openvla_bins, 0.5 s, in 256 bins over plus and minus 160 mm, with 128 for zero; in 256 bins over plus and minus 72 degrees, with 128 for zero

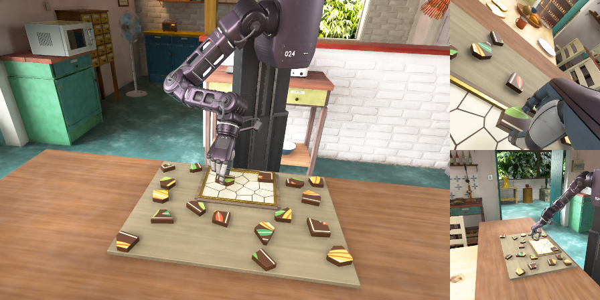R -1 76 754, -3 88 47, -32 44 -84, 18, tips 13 17 104, 13 58 105, 5 38 53, -8 35 47, -18 35 43. Base. Camera 497, 4 -88 -48

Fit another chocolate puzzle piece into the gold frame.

114 106 189 128 127 127 7 128 128 128 128 128 128 128 128 128 128 128 128 128 128 128 128 128 128
